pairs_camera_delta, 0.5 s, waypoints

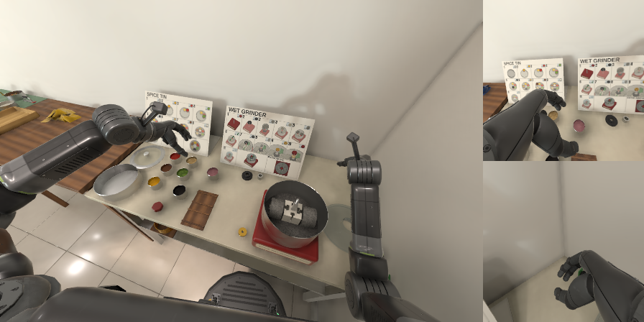R 413 7 647, -10 6 99, 97 -21 11, 19, tips 15 30 124, 23 64 125, 6 64 125, -10 40 66, -21 39 59. L -198 -57 572, 47 55 69, 14 73 -67, 72, tips 15 -3 124, 24 -90 125, 7 -90 125, -10 -40 66, -22 -39 59. Base. Head 7 47. Camera 662, 0 -68 -73

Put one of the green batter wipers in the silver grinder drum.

R: position x=+103 y=+45 z=+28 rotation rx=-29.3 ry=+20.8 rz=+10.9 grip=+1 thumb thumb_x=+0 thumb_y=+0 thumb_z=+0 index index_x=+0 index_y=-1 index_z=-1 middle middle_x=+0 middle_y=+0 middle_z=+0 ring ring_x=+0 ring_y=+0 ring_z=+0 little little_x=+0 little_y=+0 little_z=+0 | L: position x=+0 y=+0 z=+1 rotation rx=+0.1 ry=+0.0 rz=+0.0 grip=-1 thumb thumb_x=+0 thumb_y=+0 thumb_z=+0 index index_x=+0 index_y=+0 index_z=+0 middle middle_x=+0 middle_y=-1 middle_z=+0 ring ring_x=+0 ring_y=+0 ring_z=+0 little little_x=+0 little_y=+0 little_z=+0 | base forward=+0 left=+0 turn_left=+0.0
